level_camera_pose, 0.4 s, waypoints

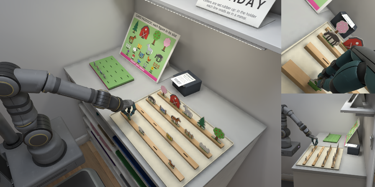R -66 715 629, 7 100 5, 81 -9 58, 0, tips 12 32 105, 18 42 105, 4 45 104. Base. Camera 769, -1 68 73, 100 1 0
R484679407507600505581491558000t500500500i500500500m500500500 B500500500

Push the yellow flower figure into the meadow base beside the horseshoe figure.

R483674407507600505581491558001t502516494i499494497m500499499
